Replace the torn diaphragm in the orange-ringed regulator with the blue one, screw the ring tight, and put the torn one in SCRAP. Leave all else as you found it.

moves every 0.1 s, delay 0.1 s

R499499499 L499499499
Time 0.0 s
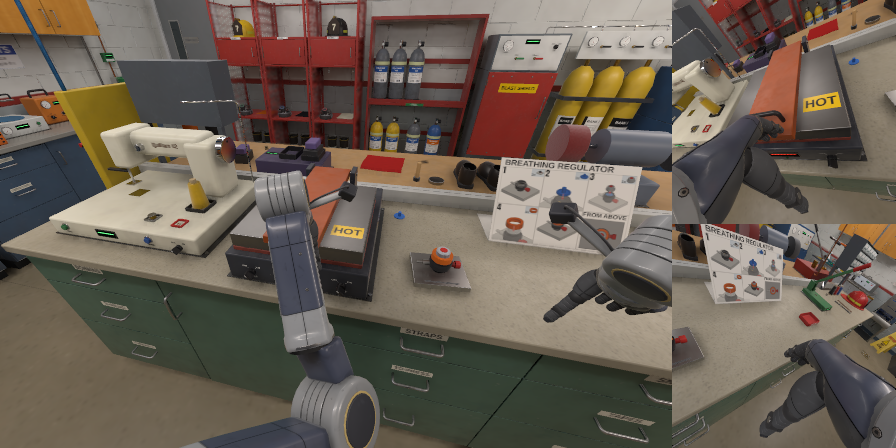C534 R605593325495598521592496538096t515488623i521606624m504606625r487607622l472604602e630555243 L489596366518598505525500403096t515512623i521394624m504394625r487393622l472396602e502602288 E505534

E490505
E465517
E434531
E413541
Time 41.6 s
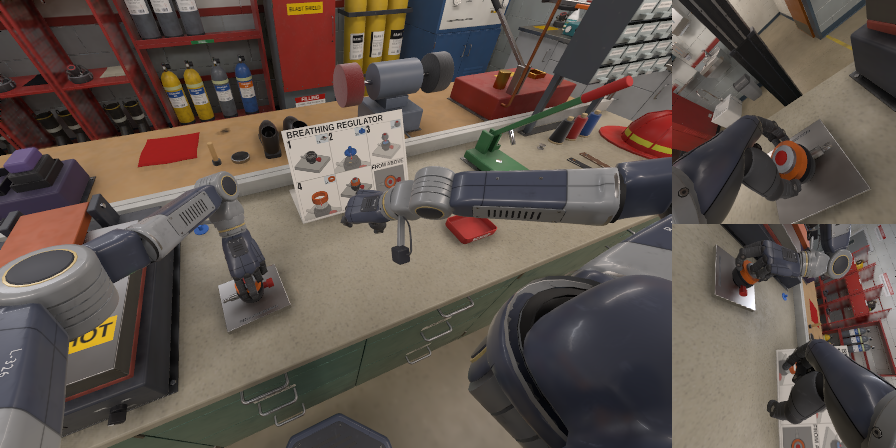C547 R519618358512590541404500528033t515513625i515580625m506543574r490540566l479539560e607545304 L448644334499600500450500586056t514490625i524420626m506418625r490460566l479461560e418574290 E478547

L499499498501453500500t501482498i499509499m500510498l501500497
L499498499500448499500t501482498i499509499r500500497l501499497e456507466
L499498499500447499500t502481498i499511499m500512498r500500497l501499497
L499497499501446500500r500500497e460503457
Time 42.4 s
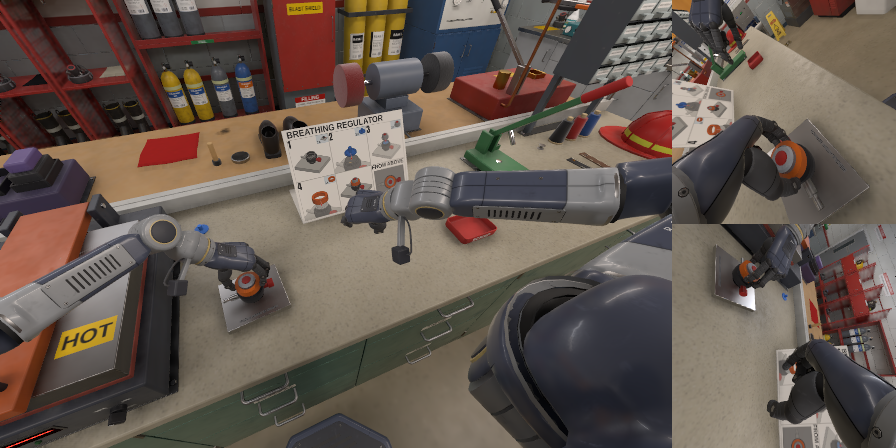C547 R519618358512591541404500528033t515513625i515580625m506543574r490540566l479539560e607544304 L448644334500600500409499460052t514488625i524421626m506420626r490460559l479460554e387576262 E478547

L498497498501472500500e495467498
L498497498501478500500
L498498498500480500500r499499498l500499499
L498498498500481500500e510464513
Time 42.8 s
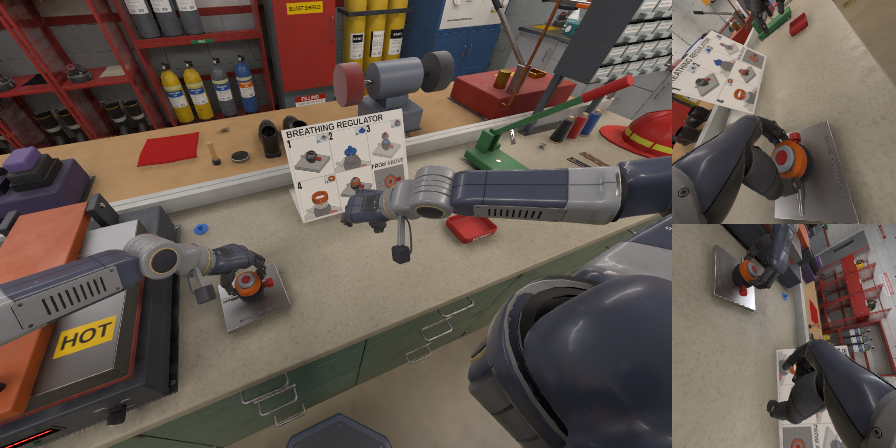C547 R519618358512590541404500528033t515513625i515580625m506543574r490540566l479539560e607544304 L448643334500600500433500426052t515487625i524420626m506420626r490459557l479459552e384562260 E478547

L498497498501481501500
L499498497501481501500t501482497r500498499
L499498497500481500500
L498498497500481500500e496514498
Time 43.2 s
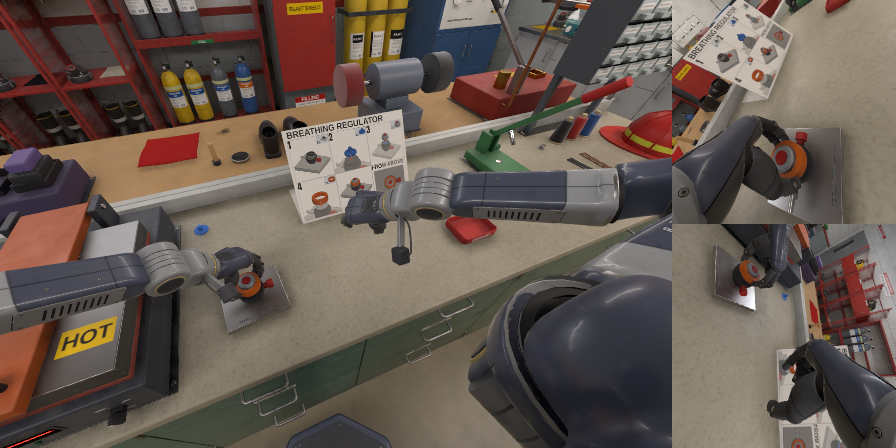C547 R519619357512591541404500528033t515513625i515580625m506543574r490540566l479539560e607545304 L448644334500600500456500410052t515487625i524420625m506420626r490457556l478458551e388549265 E478547

L498498497501480500500
L499497497501480501500
L499497498500474501500e503521506
L499498498500461501500e511522516
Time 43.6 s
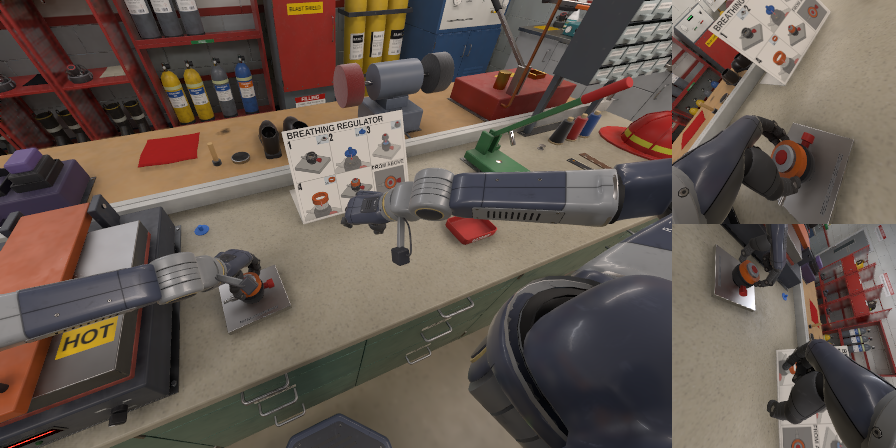C547 R519619357512591541404500528033t515513625i515580625m506543574r490540566l479539560e607545304 L448644334500600500486500401052t515487624i524420625m506419626r490457556l478458551e387558264 E478547

L499497498500450501500
L499497498501447501500e529525532
L499497498501447501500e534520533
L499497498500446501500e539519532
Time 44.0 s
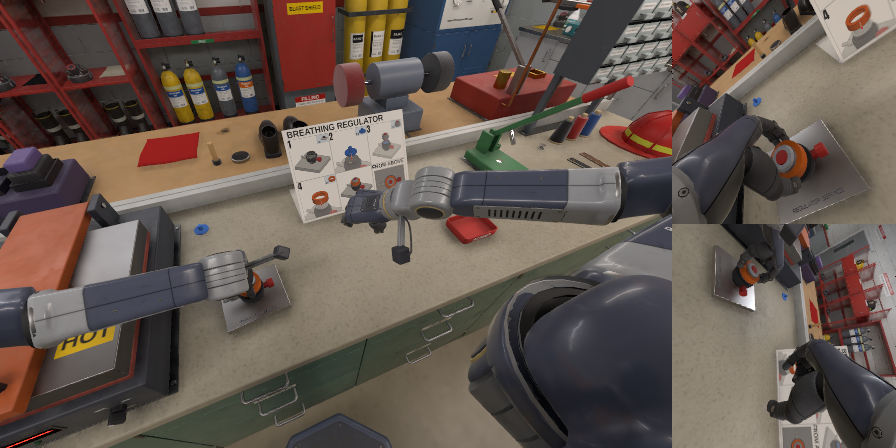C547 R519618357512590541404500528033t515513625i515580625m506543574r490540566l479539560e607544304 L448643335501600500556500417052t516487624i524420625m506420626r490457556l478458551e395569274 E478547

L499497497500449501500
L499497497500455501500e532517519
L499497497500467501500t499482498
L500497497500484501500
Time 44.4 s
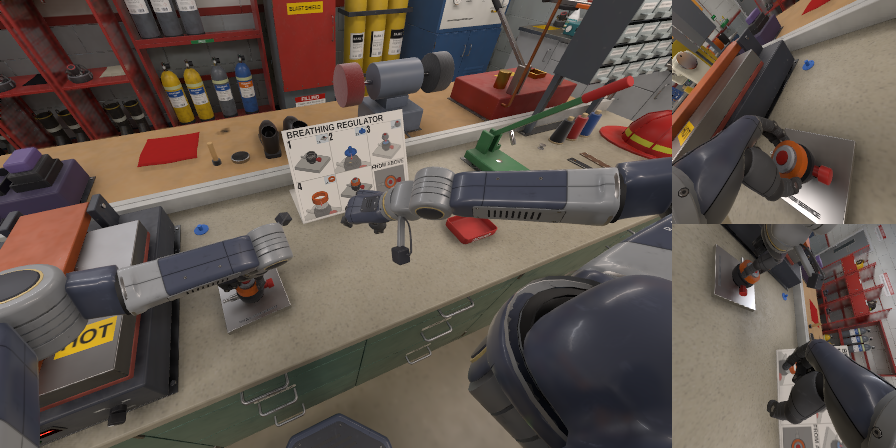C547 R519618357512591541404500528033t515513625i515580625m506543574r490540566l479539560e607544304 L448643334500600500597500475052t516488624i524421625m506420626r490457556l478458551e409577284 E478547

hold
hold
L500497497500501500500
L500498497t499489499i499506500m500506499
L500499497500502500500t500499500i500501500m500501500
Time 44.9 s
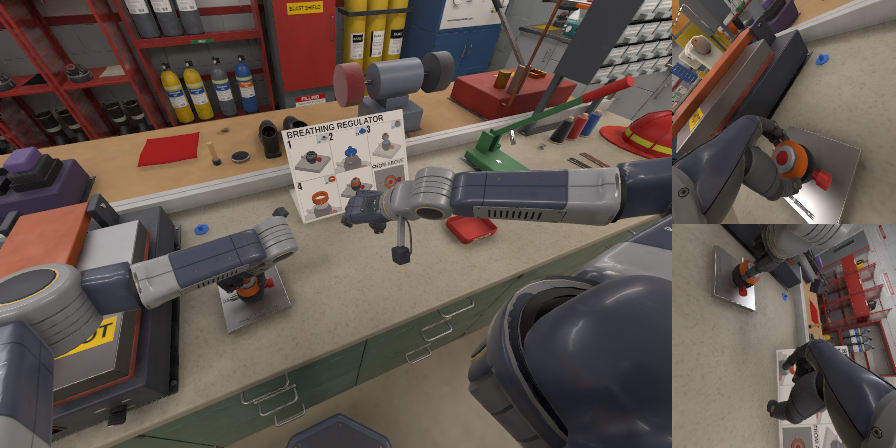C547 R519618357512590541404500528033t515513625i515580625m506543574r490540566l479539560e607544304 L448643334500600500599500484052t516488625i524421625m506420626r490457556l478458551e413579286 E478547

L500500497500504500500t500501500i500499500m500499500
L500500498500506500500t499503500i500498500m500498500
L500500498500514500500t499504500i500497500m500497500e492493497
L499500499500527500500t499505500i499494500m500493500r500501502l500501501
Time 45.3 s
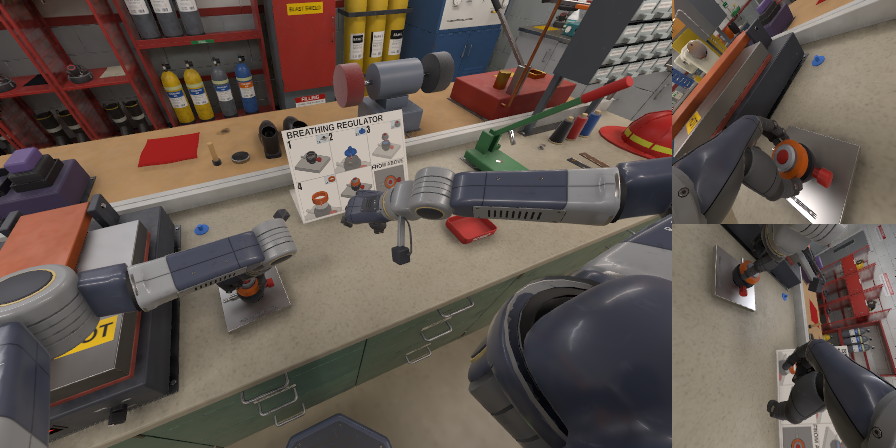C547 R519618358512590541404500528033t515513625i515580625m506543574r490540566l479539560e607544304 L448643334500600500597500477058t516491625i525417626m506418626r490457556l478458551e412579286 E478547

L499499500500538500500r500502504l500502503e475485486
L499499499500545500500t500501500m500497500r500503505l501502506
L499499498500550500500r500501506l500501504e466479474
L500500498500551500500l500500503
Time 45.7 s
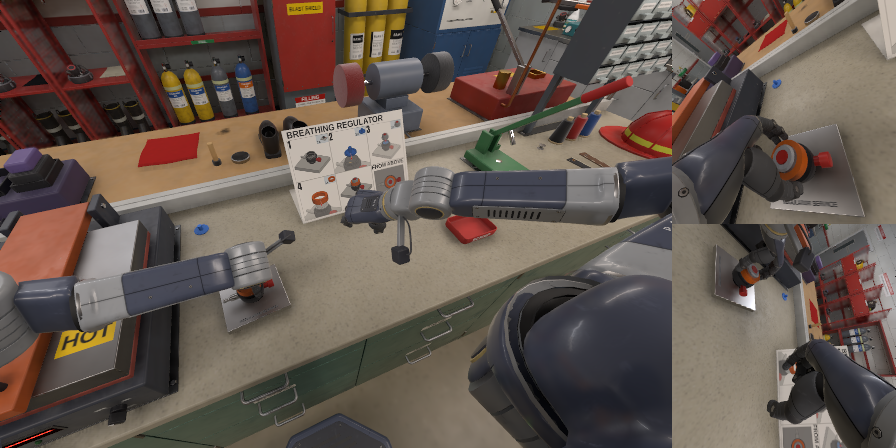C547 R519618358512590541404500528033t515513625i515580625m506543574r490540566l479539560e607544304 L448644335500600500567500426067t516494625i524412626m506412626r490459561l478460556e401573280 E478547

L500500498500551500500t499500500r500499503e469479468
L500499498500552499500i500501500r500500502l501500502e475474471
L499499499500545499500
L499499500501532499500r500501501e494476490
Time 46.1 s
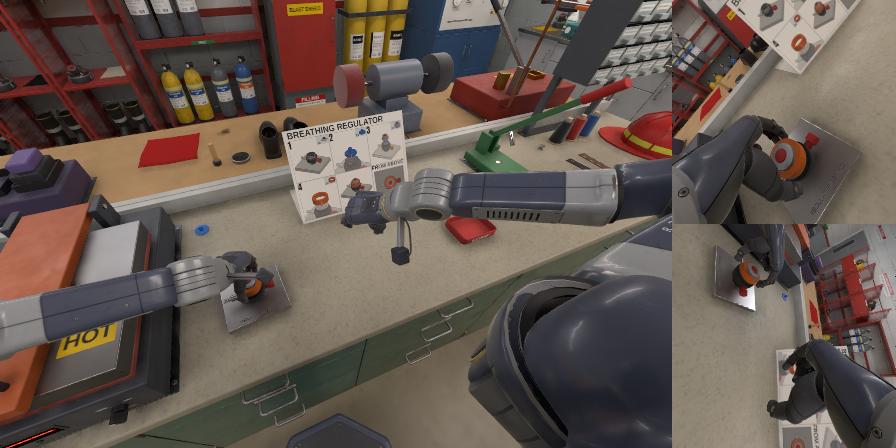C547 R519619358512590541404500528033t515513625i515580625m506543574r490540566l479539560e607545305 L448644334499600499496499400067t515494625i524413626m506412626r490459565l478460558e389563267 E478547

L500498500501522499500r500501501l500501501
L500499499500519499500
L500499499500518500500
L499499499500518500500e509479507
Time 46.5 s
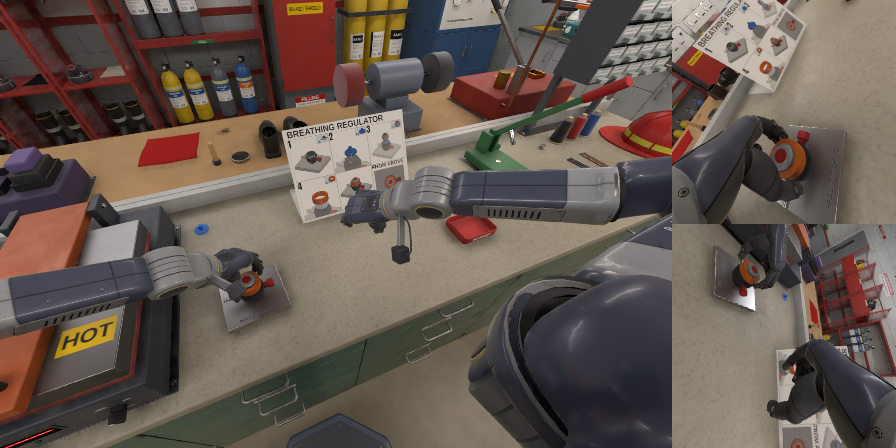C547 R519618358512590541404500528033t515513625i515580625m506543574r490540566l479539560e607544304 L448644334499600500461500408066t515494625i524413626m506412626r490460566l478461559e388552265 E478547

L499499500500517500500e501499501
L500499500501517500500
L501500498500518500500e485539486
L500499498500518500500e486545485
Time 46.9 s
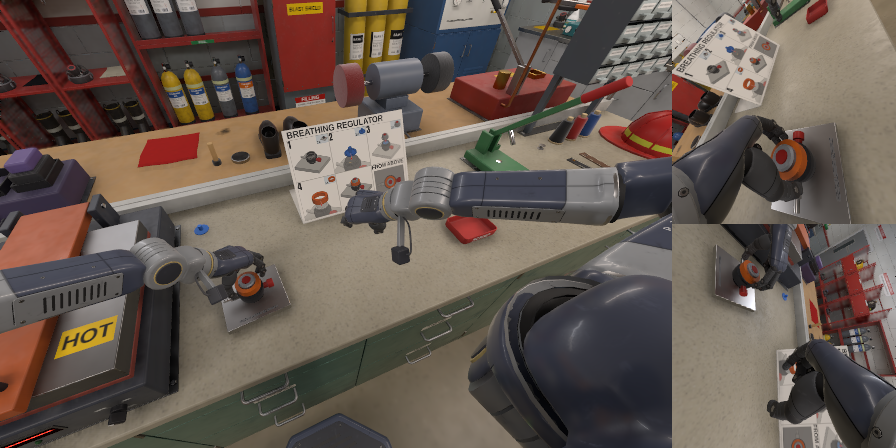C547 R519618358512591541404500528033t515513625i515580625m506543574r490540566l479539560e607544304 L448644335499600500438500421066t515494625i524413626m506412626r490460566l478461560e388551265 E478547

L499499498500517499500e492542488
L500500499500518500500e497540491
L501500499500528501500e505549497
L500500499500539501500
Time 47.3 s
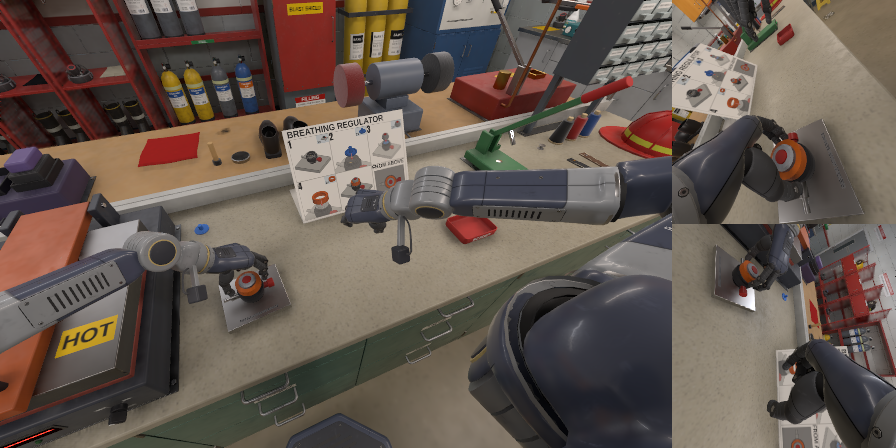C547 R519618358512590541404500528033t515513625i515580625m506543574r490540566l479539560e607544304 L448644335499600500418500442066t515494625i524413626m506412626r490460566l478461560e384569260 E478547

L500500498500546500500
L500499499500549500500
L500500499499551500500e534498542
L500500499500552501500
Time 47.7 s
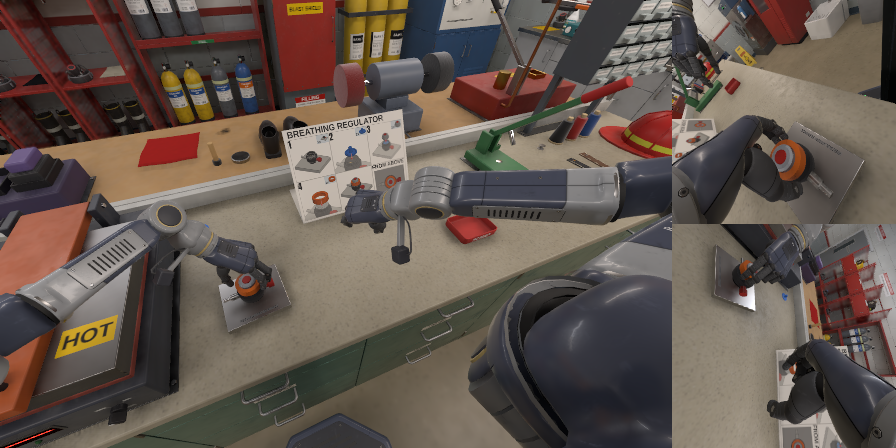C547 R519618358512590541404500528033t515513625i515580625m506543574r490540566l479539560e607544304 L448644334500600500400500508066t515494625i524413626m506412626r490460566l478461560e392581268 E478547

L500499499500552501500e544486543
L500499499500552501500
L500498500500548501500e547488531
L500499499500542502500
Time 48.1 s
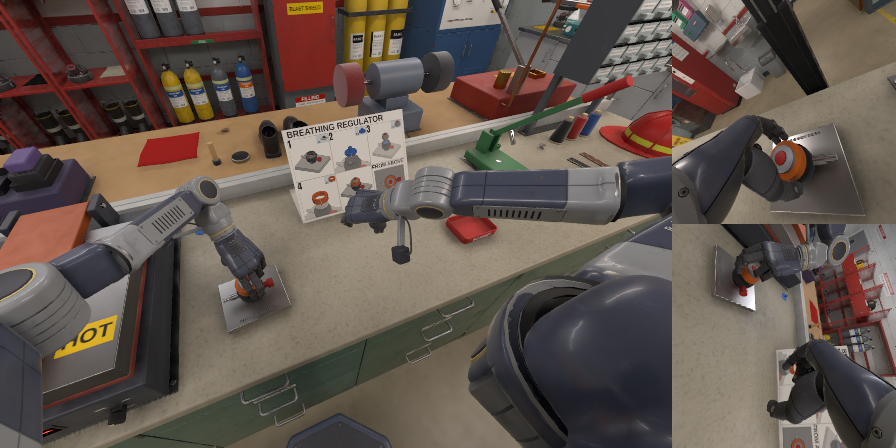C547 R519618358512590541404500528033t515513625i515580625m506543574r490540566l479539560e607544304 L448644334501600500435501576066t515494625i524413626m506412626r490460566l478461560e410577285 E478547

L499498499501529502500
L499498498500513501500
hold
hold
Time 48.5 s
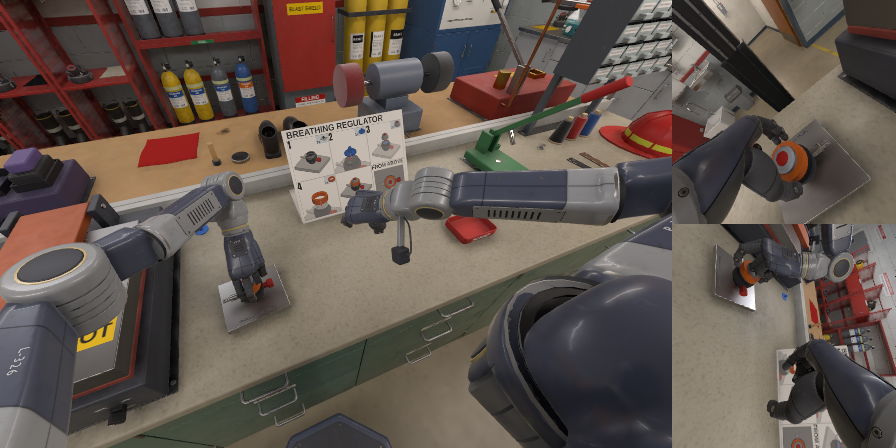C547 R519618358512590541404500528033t515513625i515580625m506543574r490540566l479539560e607544304 L448643334500600500465500594066t515494625i524413626m506412626r490460566l478461560e420575291 E478547

L499500499m500501500
Lt500496500i500504500m500505500
L500500499501499500500
L500500499501498500500t500496500i500504500m500505500
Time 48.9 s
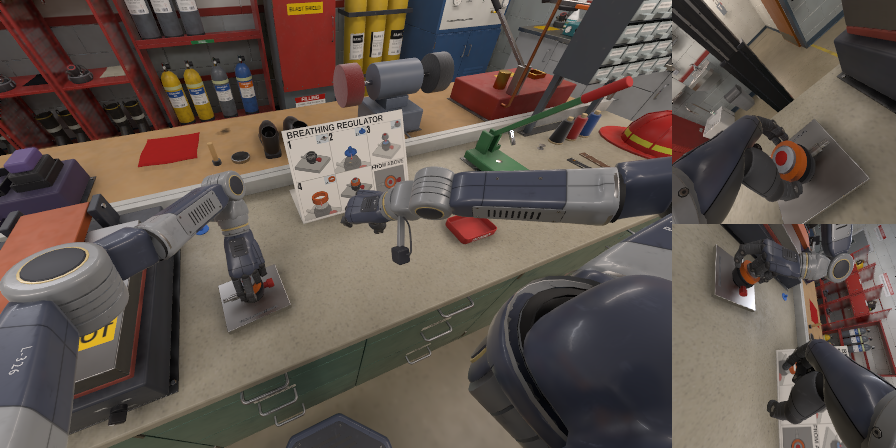C547 R519618358512590541404500528033t515513625i515580625m506543574r490540566l479539560e607544304 L448644334500600500465500594062t515492625i524415626m506415626r490460566l478461560e421575291 E478547

L499499498500498500500t500496500i500504500m500506500
L499499498500497500500t500496500i500505500m500506500
L499499498500494500500t500501500i500505500m500501499
L499499499500487500500t501498500i500501500m500503499
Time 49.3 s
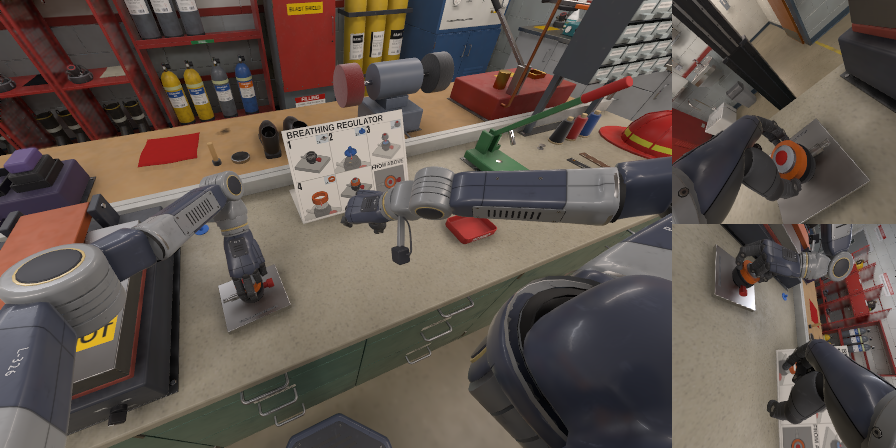C547 R519618358512590541404500528033t515513625i515580625m506543574r490540566l479539560e607544304 L448644335500600500461500592055t514490625i524419626m507419626r490460566l478461560e420575291 E478547

L499499499501478500500t501489499i499504499m500506498r500499498l501500498e483501492
L499499499501464500500t502482498i499507499m500510498r500500497
L499499499501452500500t501481498i499509499m499511498r500500497l501500497e458505473
L499498498501447499500t501481498i499511499m499513498r500500497
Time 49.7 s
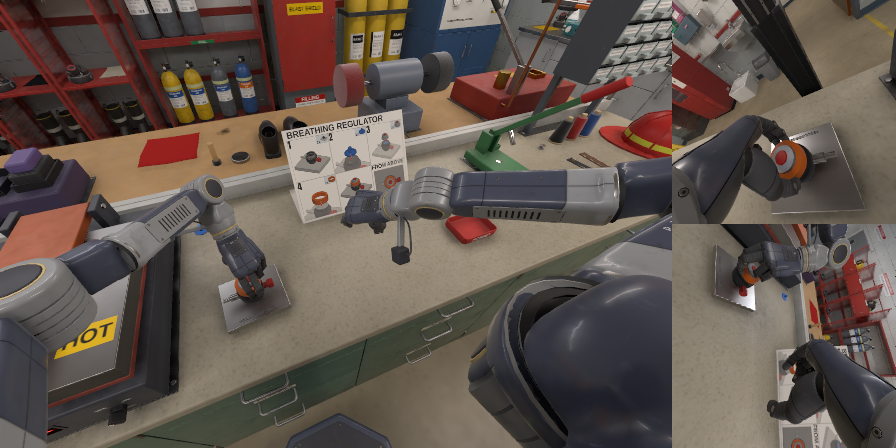C547 R519618358512590541404500528033t515513625i515580625m506543574r490540566l479539560e607544304 L448644335499600500426499567053t515488624i524420625m507420625r490460564l479461558e411576286 E478547

L499497498501446499500r500500497l501500497e456507460
L499497499501446499500m500513497r500500497
L499497499501447499500r500500497l500500498e467498460
L499497499501451499500r500499497l500500498
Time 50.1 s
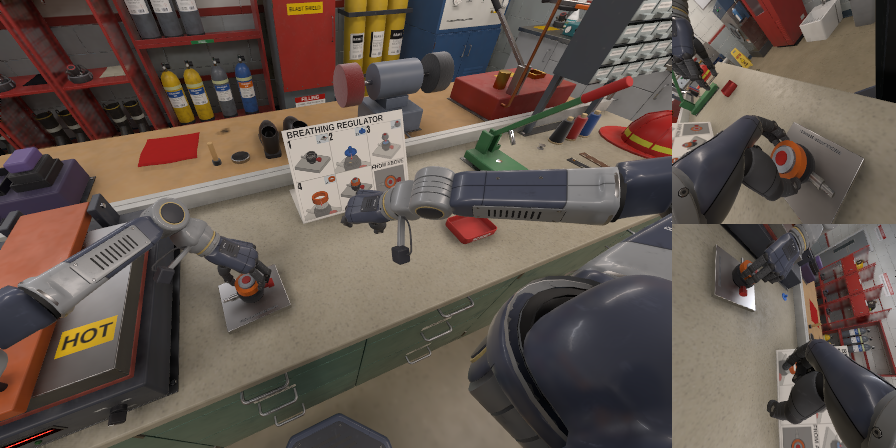C547 R519618358512590541404500528033t515513625i515580625m506543574r490540566l479539560e607544304 L448643334499600500400499492052t514488625i524420626m506420626r490460560l480461554e393579269 E478547

L498497499501455500500e482475480
L498497499501462500500
L498497499501471500500t502481497r499499499l500499499e496469499
L498497499501476500500
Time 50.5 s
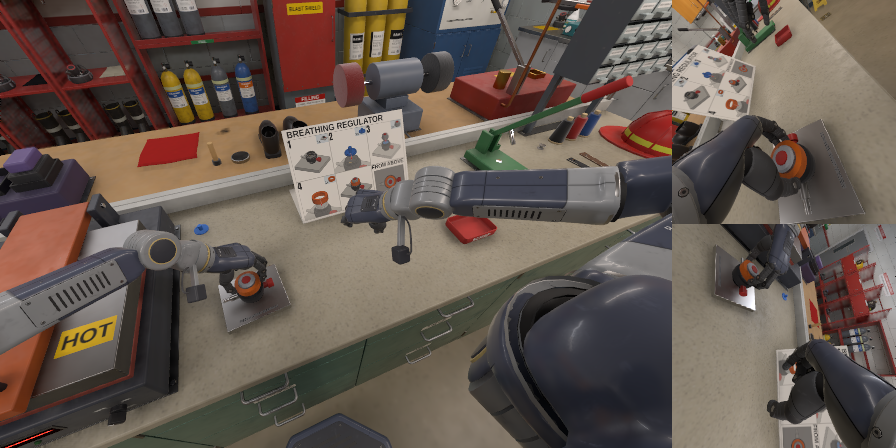C547 R519618358512590541404500528033t515513625i515580625m506543574r490540566l479539560e607544304 L448643335499600500424499435052t515488625i524420626m506420626r491459558l479461553e384570259 E478547

L498498499501478500500
L498498498500479500500r500499499l500499499e509462512
L499497498500479500500
L499498497500478501500
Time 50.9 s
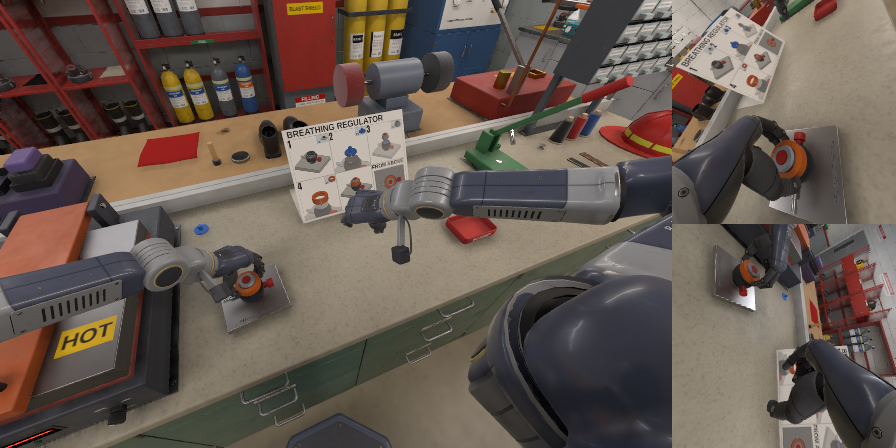C547 R519618358512590541404500528033t515513625i515580625m506543574r490540566l479539560e607544304 L448643335500600500449500414052t516487624i524420626m506420626r490458557l478459552e386555262 E478547

L499498497501476501500
L499497498501475501500
L498497498501474500500
L499499498500464501500e509526513
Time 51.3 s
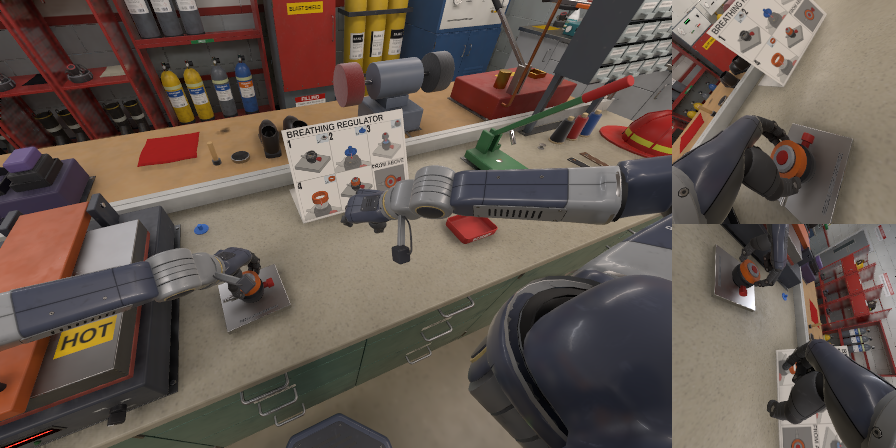C547 R519618358512590541404500528033t515513625i515580625m506543574r490540566l479539560e607544304 L448642334500600500483500401052t515488624i524420626m506420626r490458556l478459551e386559263 E478547

L499501499500453501500e519526525
L500501500500447501500
L500500500500446501500t500481497r500499499l500499500e536523536
L500499499500451501500
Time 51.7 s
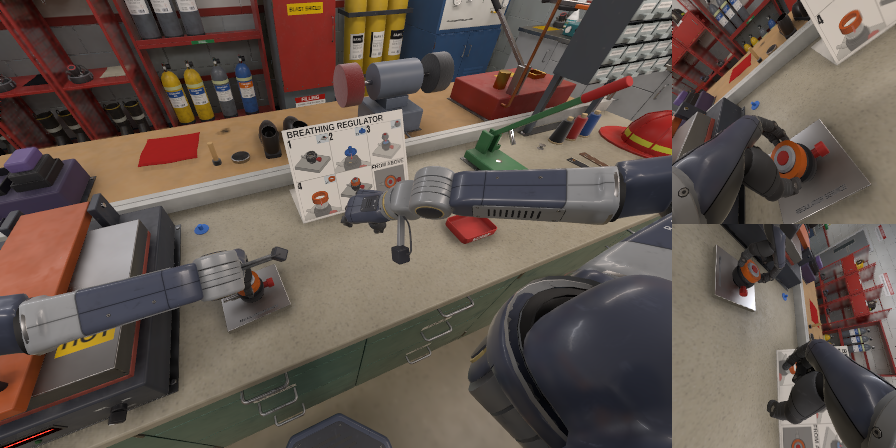C547 R519618358512590541404500528033t515513625i515580625m506543574r490540566l479539560e607544304 L448642335501600500552500415052t515488624i524421626m506420626r490458556l478459551e393571272 E478547

L500500498500459501500e530515523
L500500497500475501500
L500499498500491501500
hold
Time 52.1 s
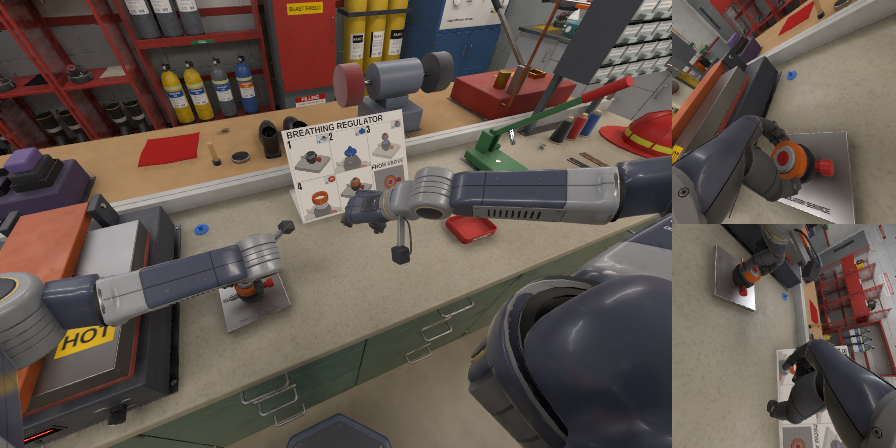C547 R519618358512590541404500528033t515513625i515580625m506543574r490540566l479539560e607544304 L448642335499600501587501450052t515489624i524421626m506421626r490457556l478458551e405577282 E478547

L499500498
hold
hold
L500499500
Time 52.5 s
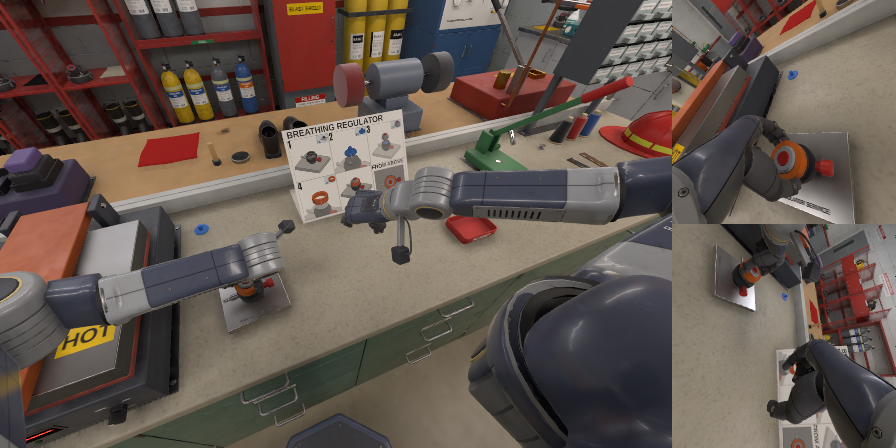C547 R519618358512590541404500528033t515513625i515580625m506543574r490540566l479539560e607544304 L448642335499600501587501450052t515488624i524421626m506421626r490457556l478458551e406577282 E478547

L500497500
L500488500
L499477499
L495466496501503501500e491481497
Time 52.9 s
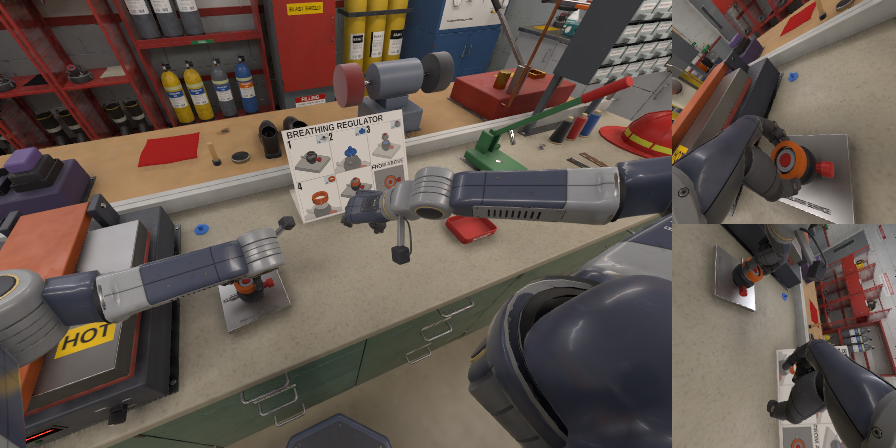C547 R519618358512590541404500528033t515513625i515580625m506543574r490540566l479539560e607544304 L448639335499600501587501450052t515489624i524421626m506421626r490457556l478458551e406576282 E478547

L491461493503506502500e484476492
L484468490505510503500e479479485
L479479487506514504500e474485477
L476485486506515505500e472485472
